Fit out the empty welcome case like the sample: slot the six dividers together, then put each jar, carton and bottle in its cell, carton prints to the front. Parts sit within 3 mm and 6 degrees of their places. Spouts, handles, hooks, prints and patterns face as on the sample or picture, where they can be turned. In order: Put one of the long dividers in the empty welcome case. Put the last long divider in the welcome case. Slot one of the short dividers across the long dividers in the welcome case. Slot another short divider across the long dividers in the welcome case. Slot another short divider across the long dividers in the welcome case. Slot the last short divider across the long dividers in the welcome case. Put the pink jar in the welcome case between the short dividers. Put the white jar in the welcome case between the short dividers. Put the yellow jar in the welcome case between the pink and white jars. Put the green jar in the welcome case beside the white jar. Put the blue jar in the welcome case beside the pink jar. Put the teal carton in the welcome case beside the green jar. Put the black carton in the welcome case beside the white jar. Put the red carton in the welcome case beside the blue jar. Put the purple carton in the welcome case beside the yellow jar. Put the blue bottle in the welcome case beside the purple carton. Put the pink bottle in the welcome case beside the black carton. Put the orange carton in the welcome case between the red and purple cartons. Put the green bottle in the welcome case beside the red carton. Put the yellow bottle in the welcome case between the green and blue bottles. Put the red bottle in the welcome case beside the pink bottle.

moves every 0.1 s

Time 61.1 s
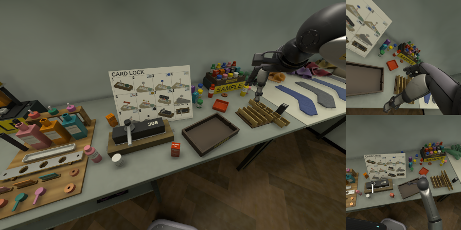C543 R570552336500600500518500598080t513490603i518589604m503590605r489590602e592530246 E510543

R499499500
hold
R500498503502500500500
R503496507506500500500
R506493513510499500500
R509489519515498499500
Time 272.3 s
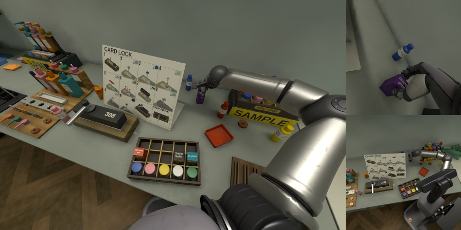C552 R542607372500600500495500600026t513519605i520558605m506557606r492533555e590550290 E487552

Rt501509498i500497499m499496498r500500497
Rm500496498
R499495499t500509498i500495499m500495498
R499486498r500500498
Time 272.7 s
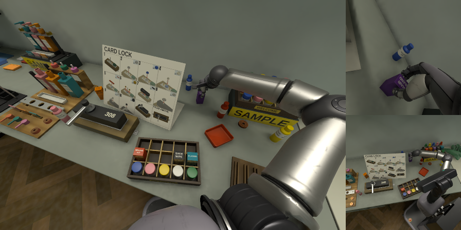C552 R542607371500600500495500600025t513520604i520558605m505557605r492533553e590550289 E487552

R497474491500496500500r500500498
R495464478500489500500m500495499r500500498
R492458465500483500500
R490457455500478500500r500500498e523507473
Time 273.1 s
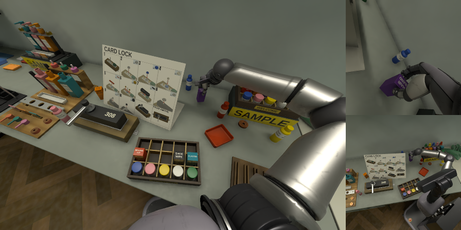C552 R541598367500600500486500599025t513520604i520558605m505557605r492533550e593549285 E487552

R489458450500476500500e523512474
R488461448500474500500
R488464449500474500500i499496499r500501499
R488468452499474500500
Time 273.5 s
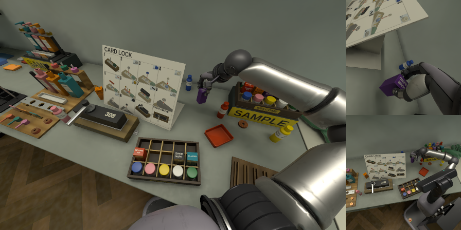C552 R537586351499600500461500592025t513520604i520558605m505557606r492534549e599553277 E487552

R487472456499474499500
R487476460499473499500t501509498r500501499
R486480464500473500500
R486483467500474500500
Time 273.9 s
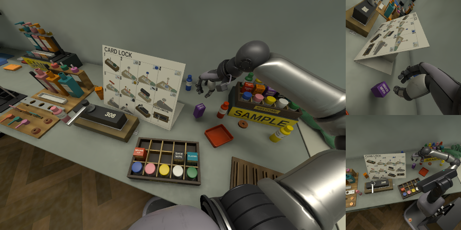C552 R534579340500600500440500580017t513525603i519555604m505554605r492535548e602555274 E487552

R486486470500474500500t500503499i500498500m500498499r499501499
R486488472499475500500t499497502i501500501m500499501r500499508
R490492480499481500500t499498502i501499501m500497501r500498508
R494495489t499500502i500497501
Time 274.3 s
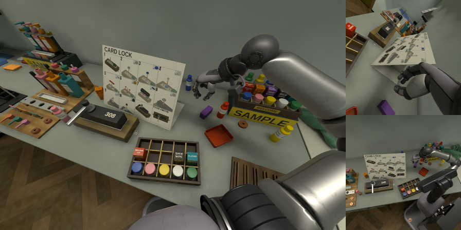C552 R530574330500600500419500558013t513527604i520554605m505551605r492534553e602555273 E487552

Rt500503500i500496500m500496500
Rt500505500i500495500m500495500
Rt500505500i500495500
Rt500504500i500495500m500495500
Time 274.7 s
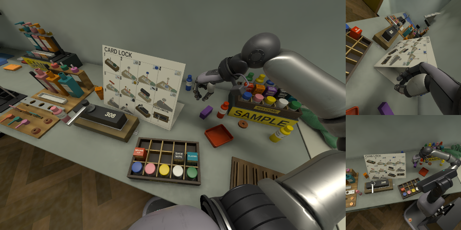C552 R529573329500600499416500555004t513531604i520548606m505546605r492533555e602555273 E487552

Rt500504500i500494500m500496500
R500497500t500494500i500505500m500508500
R501491502t500484500i500516500m500514500
R505491506500502500500t500481500i501519500m500518500
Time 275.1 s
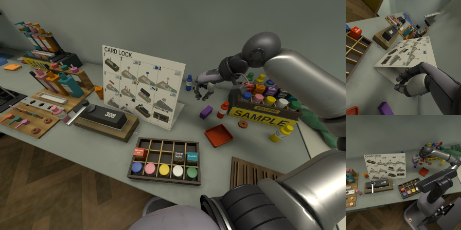C552 R529573329500600499416500555011t513527605i520551606m505551605r492533555e602555273 E487552

R513505515500505500500t500486500i500515500m500515500
R521523524501508500500
R527540531501510500500
R528550533501511500500
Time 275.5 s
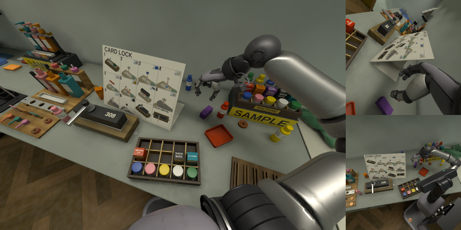C552 R535577335500600500420500560039t513514605i520565606m505565605r492533555e603558273 E487552

R528556532500511500500
R526557530500510499500
R523555525500509499500
R517549519501507499500
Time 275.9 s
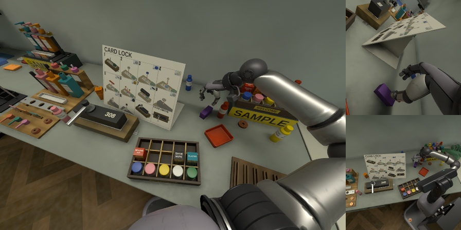C552 R543595345500600499427500569040t513513605i520566606m505566605r492533555e605564272 E487552

R511537512
R505524506
R501512502
hold
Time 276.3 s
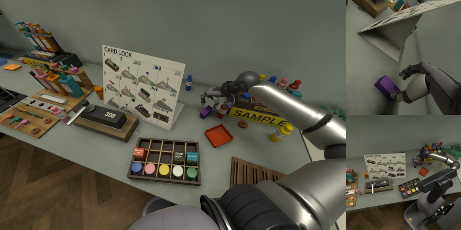C552 R546604348500600500430500571040t513513605i520566606m505566605r492533555e605566271 E487552

R499502499
hold
hold
hold
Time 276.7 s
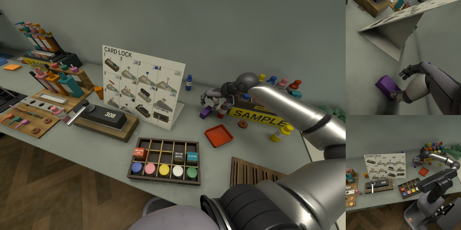C552 R546605348500600500430500571040t513513605i520566606m505566605r492533555e605567271 E487552

R499506500
R500512500
R500519500
R500522500
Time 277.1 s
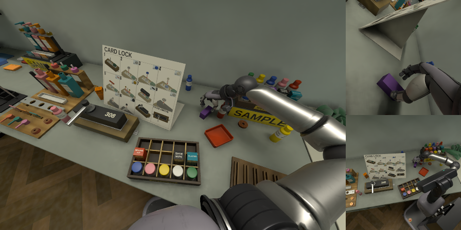C552 R546609348500600500430500572040t513513605i520566606m505566605r492533555e605567271 E487552

R500523500
R499523500
R499519500
R499515499500500500500
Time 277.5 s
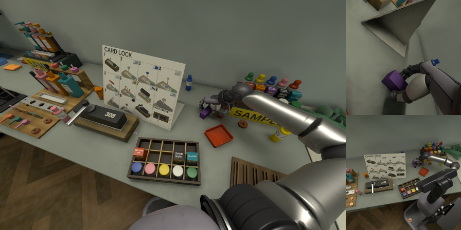C552 R546616348500600500430500572040t513513605i520566606m505566605r492533555e605568271 E487552

R499510499
hold
hold
hold
hold
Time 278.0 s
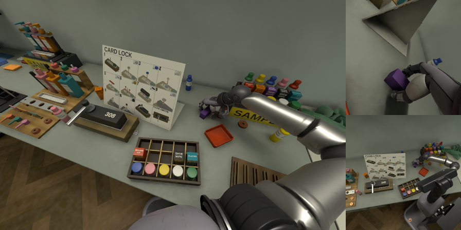C552 R546618348500600500430500572040t513513605i520566606m505566605r492533555e605569271 E487552

hold
hold
R499499500
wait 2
R499499500t500506500i500494500m500495500
hold
Rt500506500i500493500m500495500
Rt500505500i500493500m500495500
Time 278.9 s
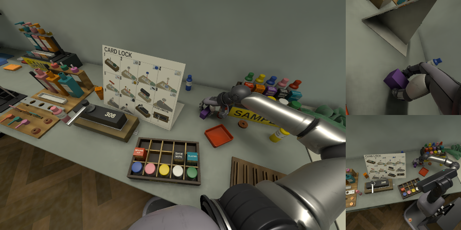C552 R546618348500600500430500572028t513519605i520559606m505560605r492533555e605569271 E487552

Rt500505500i500493500m500495500
Rt500499500i500498499m500495500
Rt500504499i499496499m500499500
Rt501509498i499495499m500499499r500500499
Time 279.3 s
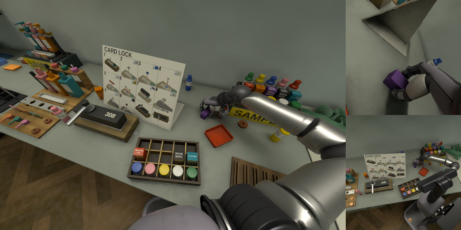C552 R546618348500600500430500572026t512518605i520557606m505558606r492533555e605569271 E487552

Rt501515496i499493498m500497498r500500497
Rt501514497m500496498
Ri499492498m500495498
Rr500500498
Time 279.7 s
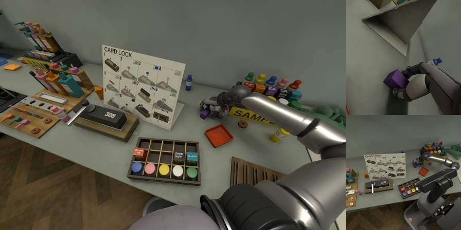C552 R546618348500600500430500572024t512520604i520556606m505558605r492534552e605569271 E487552

Rt502512497r500500498
Rr500500498
hold
Rr500500498
hold
R499495500
R499487500r500501499
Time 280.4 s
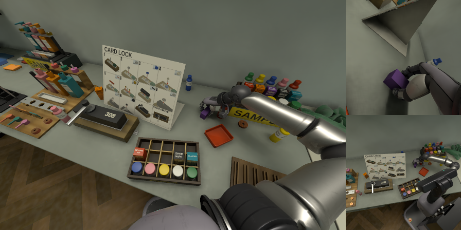C552 R546617348500600500430500572024t512520604i520556606m506558605r492534549e605569271 E487552

R496481498500497500500
R492478494500491500500
R488480490500485500500
R485484486500480500500r500501499
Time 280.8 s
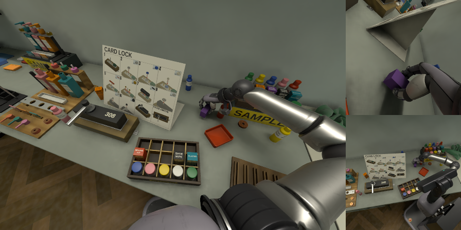C552 R544611346500600500423500564024t512520604i520556606m506558605r492535548e605567272 E487552

R483488484500478500500
R482492483500476500500
R482494483500475500500
R482496483500475500500
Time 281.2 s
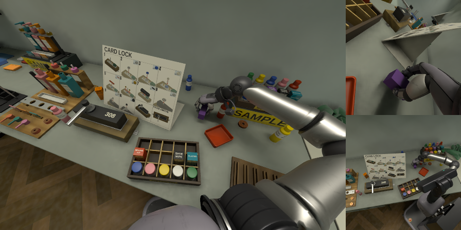C552 R539609341500600500410500543024t512520604i520556606m506558605r492535547e604565273 E487552

R482497484500475500500
R481498484499475500500
R481499483499475500500
R481500483499475500500
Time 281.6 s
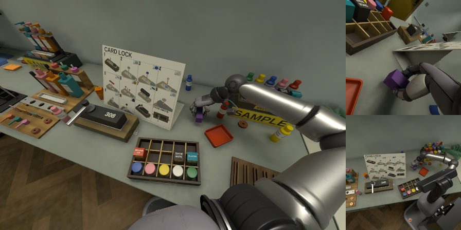C552 R534608337500600500402500520024t512520604i520556606m506558605r492535547e602562276 E487552

R482501483500476500500
R482502483500476501500
R482505484500477501500
R484510485500478500500
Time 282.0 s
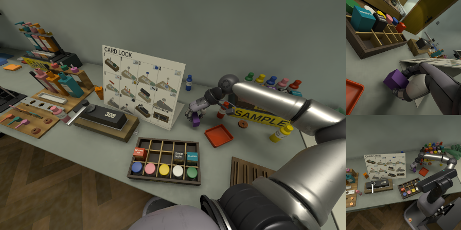C552 R528609331500600500400500491024t512520604i520556606m506558605r492535547e600560280 E487552

R487513488500483500500
R492514492500489500500
R496511496e498505505
R498507498
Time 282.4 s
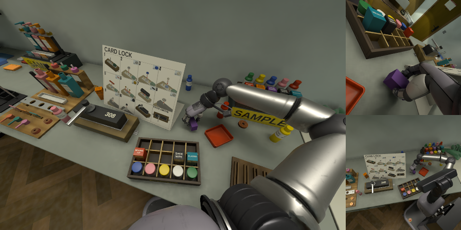C552 R525614329500600500402500479024t512520604i520556606m506558605r492535547e598559283 E487552

hold
hold
Rt503512497r500501499
hold
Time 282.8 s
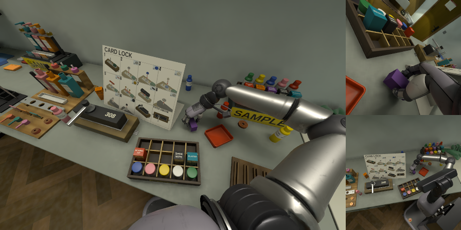C552 R525614329500600500402500479024t513520604i520557606m506558605r492536547e598560283 E487552

hold
R499503500499503500500
R499507500498505500500
R499510500
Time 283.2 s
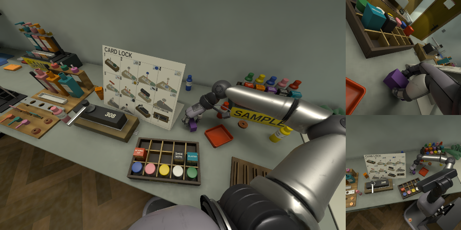C552 R525615329500600499402499481024t514520604i520557606m506557605r492536546e598560283 E487552

R500510499
hold
hold
R499501499
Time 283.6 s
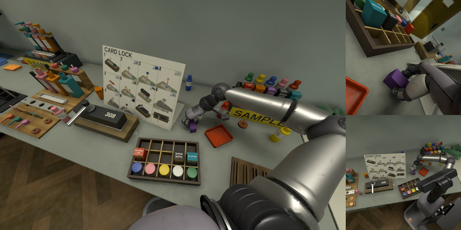C552 R525618329500600498401499483024t514520604i520557606m506557605r492536546e598561283 E487552

hold
Rt500512497m499496499
hold
Rt500509498i499494498m500497499
Rt501503500i500498500m500499500
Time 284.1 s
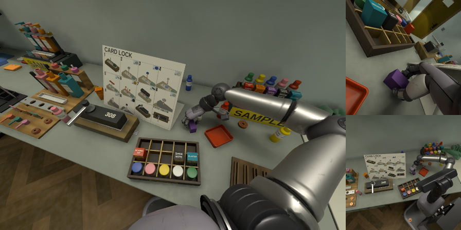C552 R525618329500600498401499483024t512520604i520556606m505558605r492536546e598561284 E487552

Rt501499500i500501500m501501500
Rt501498500i500502500m500502500
Rt501497500i500503500m500503500
Rt501496500i500504500m500504500
